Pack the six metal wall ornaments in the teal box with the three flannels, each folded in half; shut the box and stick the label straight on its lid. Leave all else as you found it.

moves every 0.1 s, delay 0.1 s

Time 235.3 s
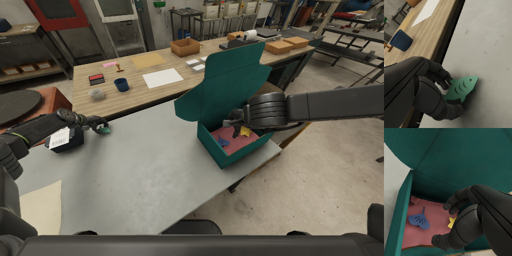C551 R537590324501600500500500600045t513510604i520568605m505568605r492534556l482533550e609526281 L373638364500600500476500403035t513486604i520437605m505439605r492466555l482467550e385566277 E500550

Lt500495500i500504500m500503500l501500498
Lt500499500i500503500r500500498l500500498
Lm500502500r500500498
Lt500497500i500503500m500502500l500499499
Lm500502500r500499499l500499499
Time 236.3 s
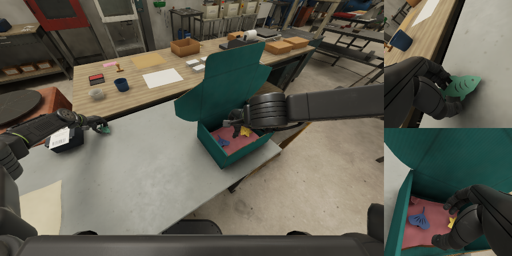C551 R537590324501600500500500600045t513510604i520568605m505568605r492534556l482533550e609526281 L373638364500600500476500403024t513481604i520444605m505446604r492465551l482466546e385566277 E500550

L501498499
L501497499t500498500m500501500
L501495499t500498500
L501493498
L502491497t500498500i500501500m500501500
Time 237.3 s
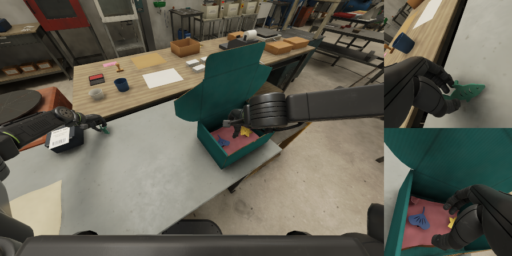C551 R537590324501600500500500600045t513510604i520568605m505568605r492534556l482533550e609526281 L376634363500600500476500403018t513476604i520446605m505446605r492466554l482467549e382561273 E500550

L517489486t500500501
L513491489t500501500
hold
L505496496
L502498498
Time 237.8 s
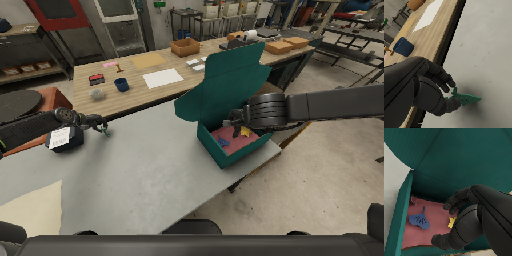C551 R537590324501600500500500600045t513510604i520568605m505568605r492534556l482533550e609527281 L380631359500600500476500403019t513476604i520445606m505445606r492466556l482467550e379558269 E500550

hold
Lt500501500i500499499m500499499
Lt500507500i500493499m500493499
Lt500512500i500487500m500487500
L501499499t500514500i500486500m500486500
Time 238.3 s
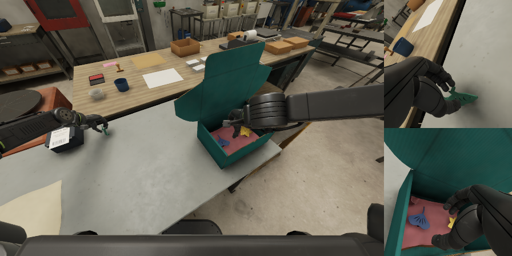C551 R537590324501600500500500600045t513510604i520568605m505568605r492534556l482533550e609527281 L380631359500600500476500403026t513480604i520441605m505441605r492466556l482467550e379557269 E500550

hold
hold
Lm500499500
hold
hold
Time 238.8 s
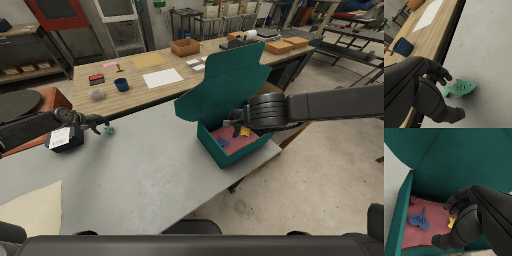C551 R537590324501600500500500600045t513510604i520568605m505568605r492534556l482533550e609527281 L380631359500600500476500403050t513492604i520429605m505430605r492466556l482467550e379557269 E500550

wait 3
L501499500501501501500t500504500i500496500m500496500
L501499500501503501500
L501500502502507501500
L502500503502510502500
L502501505503513503500
L502501507504516503500
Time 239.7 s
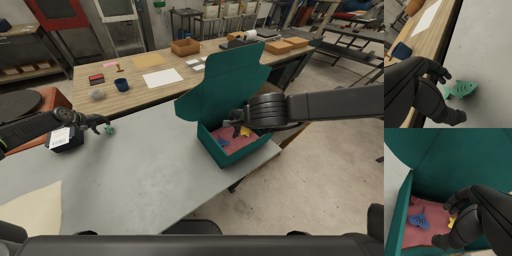C551 R537590324501600500500500600045t513510604i520568605m505568605r492534556l482533550e609527281 L380631360499600502469501405057t513496604i520426605m505426605r492466556l482467550e379558269 E500550

L502501508505517503500
L502501507505518503500
L502501507505518504500
L502501507505518504500
L501502507504517504500
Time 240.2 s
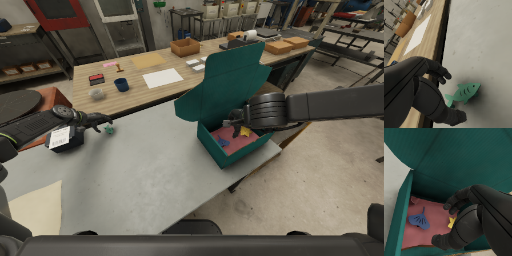C551 R537590324501600500500500600045t513510604i520568605m505568605r492534556l482533550e609526281 L380632363495600508448505415057t513496604i520426605m505426605r492466556l482467550e382563273 E500550

L502504506504515503500
L501506504503512502500
L501508502502509502500
L501510501
L501511500
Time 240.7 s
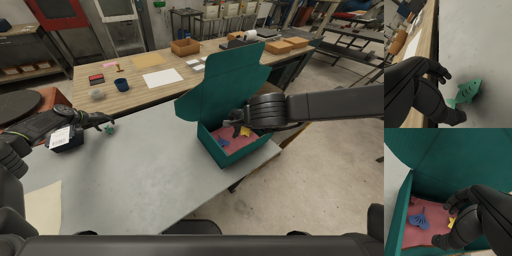C551 R537590324501600500500500600045t513510604i520568605m505568605r492534556l482533550e609526281 L380634366494599514434506426057t513496604i520426605m505426605r492466556l482467550e386567277 E500550

L501511500
L501510499
L501508499
L501505499
L501502499
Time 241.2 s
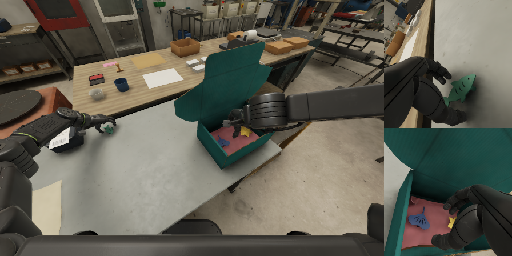C551 R537590324501600500500500600045t513510604i520568605m505568605r492534556l482533550e609526281 L380639366494599514433506426057t513496604i520426605m505426605r492466556l482467550e388570279 E500550

hold
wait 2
Lt500493500i500507500m500506500
Lt500488500i500512500m500511500
Lt500487500i500513500m500512500
Lt500492500i500508500m500508500
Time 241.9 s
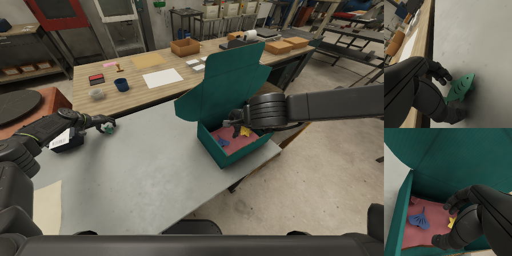C551 R537590324501600500500500600045t513510604i520568605m505568605r492534556l482533550e609526281 L380639366494599514433506426046t513490604i520432605m505431605r492466556l482467550e389570280 E500550

Lt500497500i500501500m500501500r500500499
Lt501495499i499501499r500500497l501500498
Li499501500
Lt500493499i499505500m500504499
Lr500500498l500500498
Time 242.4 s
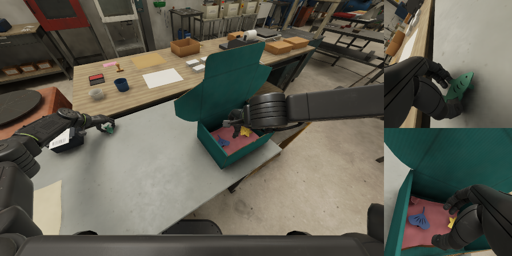C551 R537590324501600500500500600045t513510604i520568605m505568605r492534556l482533550e609526281 L380639366494599514433506426036t513484604i520436605m505436605r492466553l482467548e388570280 E500550

Li500506499r500500498
Lt500495500i500505499m500503500r500500498l500500498
Lr500500498l500500498
Lm500503500r500500498
Lt500495499i500505499m500503499l500499499
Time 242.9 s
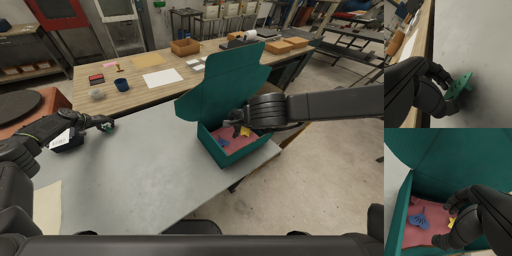C551 R537590324501600500500500600045t513510604i520568605m505568605r492534556l482533550e609526281 L380639366494599514433506426025t513478604i520441605m505441605r492466550l482467545e388570280 E500550

Lt500495499i500504500m500503500r500499498l500499499
hold
Lm500502500l500499499
Lt500499500i500502500r499499500
Lt500501500r499500501l500500501
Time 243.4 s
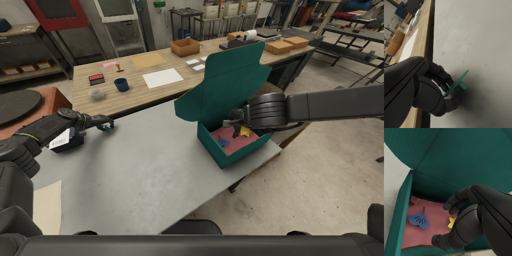C551 R537590324501600500500500600045t513510604i520568605m505568605r492534556l482533550e609526281 L380639366494599514433506426016t513473603i520445605m505444605r492465548l482466544e388570280 E500550

Li500501500r500500502
Lt500502501r500501502l501501502
Lt500502501m500500501r500501503l501501502
L501498498t500505501i500496500m500497501l500501502
L501497498
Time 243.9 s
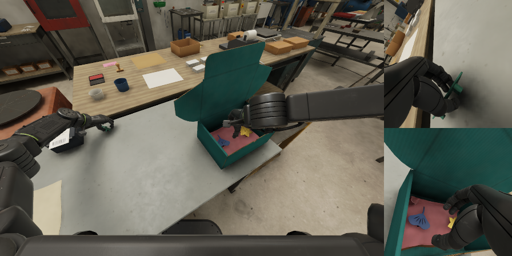C551 R537590324501600500500500600045t513510604i520568605m505568605r492534556l482533550e609526281 L380639366494599514433506426017t513475604i520446605m505445604r492466551l482466546e388570280 E500550

L502495497r500500502l500500501
L502494497l500500501
L502493496r500500502l500500501
L503494497r500500502l500500501
L502494497l501500501
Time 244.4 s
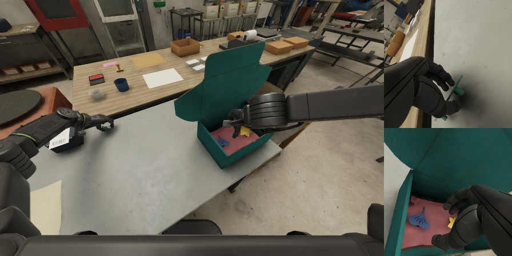C551 R537590324501600500500500600045t513510604i520568605m505568605r492534556l482533550e609526281 L381638366494599514433506426025t513479604i520442605m505442605r492466554l482467548e387569278 E500550

Ll501500501
hold
Ll500500501
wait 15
L501498498501499499500t500499500i500499500m500501500
L501498498502498497500t500495499i500501500m500503499r500500499
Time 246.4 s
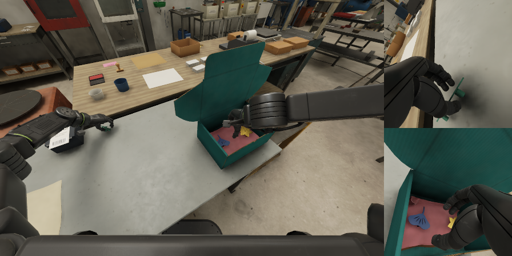C551 R537590324501600500500500600045t513510604i520568605m505568605r492534556l482533550e609526281 L381637365494599514433506426025t513480604i520442605m505442605r492466555l482467550e386568277 E500550

L500498497503496495500t500498500m500502500r500500501
L500498497503494494500i500500501m500501500r500500501
L500498497504493493500t500495499i500502499m500502499r500500499l500500499
L500498497504493492500t500501500i501500500m501500500r500500499l501500500
L500498497504493492500t500496499i500502499m500502499
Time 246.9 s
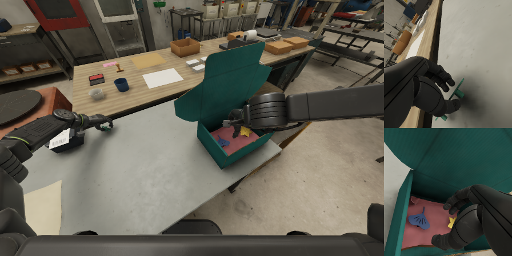C551 R537590324501600500500500600045t513510604i520568605m505568605r492534556l482533550e609526281 L381636365499599517438513423019t513475604i520443605m505445605r492466555l482467549e384569274 E500550

L500498497504493492500t500502501i500500501m500500501r500500501l500500501
L500498497504492492500t500499500i499500500
L500498496504492492500t501495499i499502500m500502500r500500498l500500499
L501498496504492492500t500501500i500501500m500500501r500500501l501500500
L500498496504493492500m500499500r500500501
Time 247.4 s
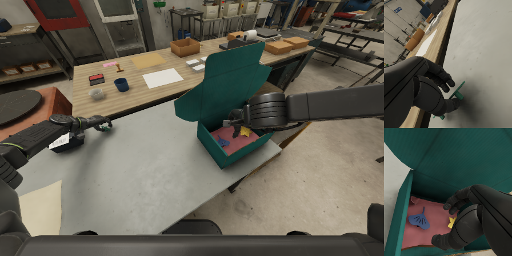C551 R537590324501600500500500600045t513510604i520568605m505568605r492534556l482533550e609526281 L381636364508597523448524418015t513473604i519444605m505446605r492466554l482467549e382571270 E500550

L500498497504494493500m500499500r500500501l500500501
L500498498503495495500
L500498498502497497500
Le501506496
hold
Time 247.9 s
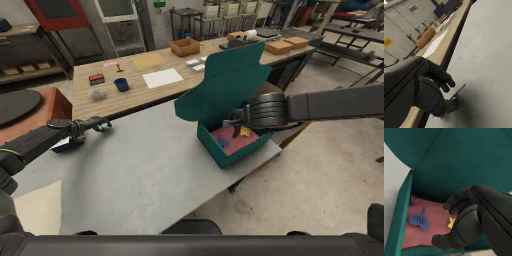C551 R537590324501600500500500600045t513510604i520568605m505568605r492534556l482533550e609527281 L381635364514595527456531415019t512477604i520444605m505445605r492466556l482467550e382572268 E500550

hold
hold
hold
hold
hold
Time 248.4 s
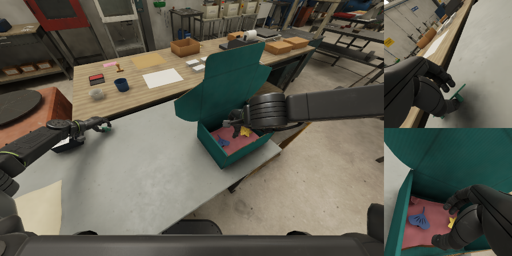C551 R537590324501600500500500600045t513510604i520568605m505568605r492534556l482533550e609527281 L381636364514595527456531415019t512477604i520444605m505445605r492466556l482467550e382573267 E500550

hold
hold
Lt500498500i500503500m500503500
Lt500495500i500505500m500505500
Li500505500m500505500
Lt500496500i500505500m500505500
